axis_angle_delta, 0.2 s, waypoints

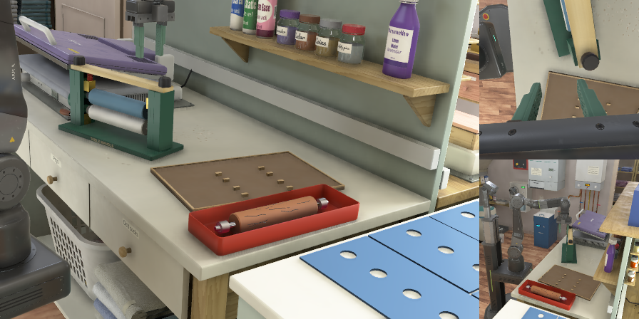R 468 6 278, 0 0 -100, 100 -1 0, 48. Camera -444 -1162 570, 69 64 -35, 70 -71 7

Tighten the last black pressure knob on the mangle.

done
